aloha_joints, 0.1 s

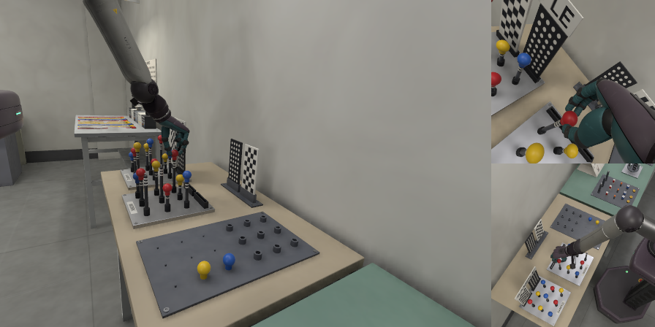R joints -44 50 -8 103 3 -10 8, 492 331 988, 0 0 -100, 87 49 1, 20, tips 15 30 124, 24 64 125, 6 65 125, -10 43 56, -22 42 51. Torso joints 864. Base. Camera 369 -553 1208, 40 87 -27, 91 -40 8
[-0.767, 0.874, -0.143, 1.799, 0.057, -0.169, 0.141, 0.20, 0.015, 0.030, 0.124, 0.024, 0.064, 0.125, 0.006, 0.065, 0.125, -0.010, 0.043, 0.056, -0.022, 0.042, 0.051, 0.864, 0.000, 0.000, 0.000]

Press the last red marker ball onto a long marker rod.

[-0.764, 0.899, -0.140, 1.793, 0.057, -0.181, 0.142, 0.05, 0.017, 0.055, 0.115, 0.022, 0.051, 0.121, 0.005, 0.052, 0.119, -0.010, 0.043, 0.056, -0.021, 0.042, 0.051, 0.864, 0.000, 0.000, 0.000]
